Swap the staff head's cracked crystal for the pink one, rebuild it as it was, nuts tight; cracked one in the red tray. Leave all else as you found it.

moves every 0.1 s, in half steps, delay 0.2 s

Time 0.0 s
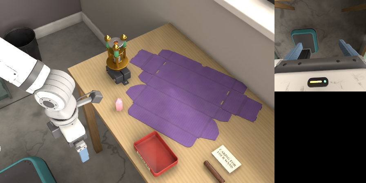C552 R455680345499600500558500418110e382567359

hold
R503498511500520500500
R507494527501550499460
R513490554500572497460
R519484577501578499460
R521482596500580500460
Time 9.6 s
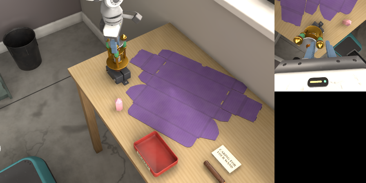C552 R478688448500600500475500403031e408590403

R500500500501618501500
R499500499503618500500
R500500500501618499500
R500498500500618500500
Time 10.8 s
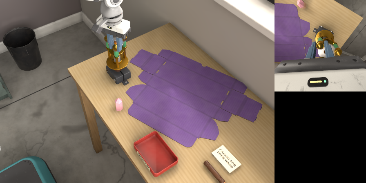C552 R478688448500600500407500537024e408590403

R499500501499382499500
R497500500500382500504
R497500500499380499500
R497500500499380499500
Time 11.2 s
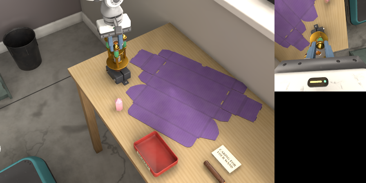C552 R479688448500600500415500447024e408590403

R497500500499382499500
R496500499500382500500
R496500499500382500500
R496500499499382499500
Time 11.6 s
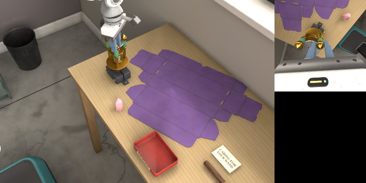C552 R479688448500600500473500404024e408590403

R496500499499382499500
R494500497497382500500
R496500496497382500500
R496500496497380500500
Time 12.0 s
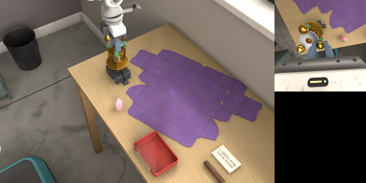C552 R479688448500600501553501415024e408589403

R496500496497380500500
R497500494497382497500
R497500494497382497500
R499500496497382497500
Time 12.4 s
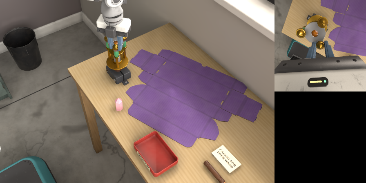C552 R479688449500600501600500493024e408590403

R499500496497382497500
R499500496499382499500
R499500496499382499500
R499500496499382499500
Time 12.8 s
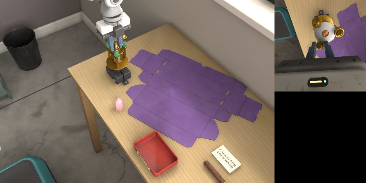C552 R478688448500600501579500561024e408590403

R500500497499382499500
R500500497499380499500
R500500497499388499500
R500500497499428499500
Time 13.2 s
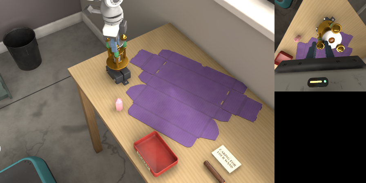C552 R478688448499600501509500600024e408590403

R501500499499470499500
hold
hold
R501500499499548499515
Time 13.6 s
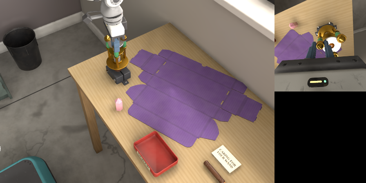C552 R478688448499600500466499594024e408590403

R501500499500594500508
R501500499500618500500
R499498499500618500500
R497498500500618500500
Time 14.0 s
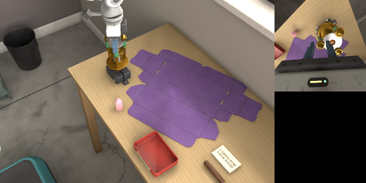C552 R479688448499600501506500600035e408590403

R499498501500618500500
R500500500500618500500
R500500500500618500500
R500500500501618501500
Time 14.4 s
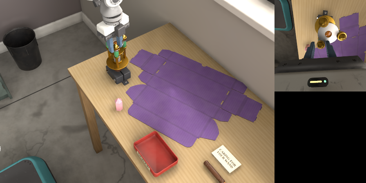C552 R478688448500600500584500554032e407589403

R500500500501618501500
R500500500501620501500
R500500500500618500500
R500498500500618500500
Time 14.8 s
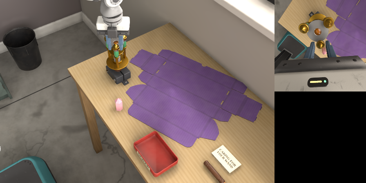C552 R478688448500600500599500484032e408589403

R500500500501618501500
R500500500501618501500
R499500499501618501500
R499498499501618501500
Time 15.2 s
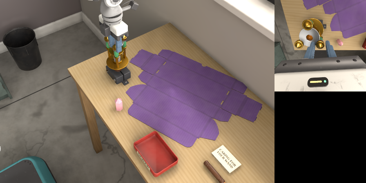C552 R478688448500600500546500411032e408590403

R500498500501618501500
R500500500500618500500
R500502500500620500500
R500500500500620500500
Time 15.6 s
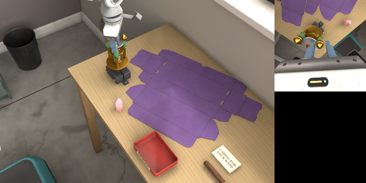C552 R478688448500600500465500406032e408590403

R500498500501618501500
R500498500501618501500
R499500499500618500500
R499500499500618500500
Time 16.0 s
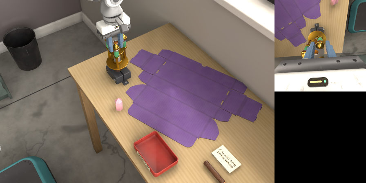C552 R478688448500600500407500464032e408590403

R500500500501618499500
R500498500503618500500
R500498500501602501485
R500500500500526500500
